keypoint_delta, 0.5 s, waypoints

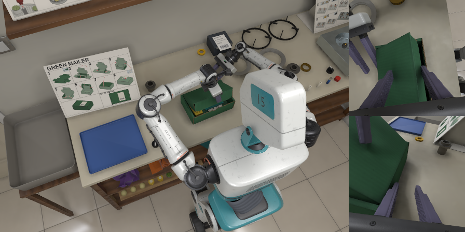R 155 1236 898, -70 57 -43, -52 0 85, 39. L 182 1147 761, 24 94 22, 41 10 -90, 68. Base. Camera 1280, -2 87 48, 100 2 0

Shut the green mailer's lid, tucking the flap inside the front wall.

R499500500503500497498500504 L500522500503500493497499506 B500500500
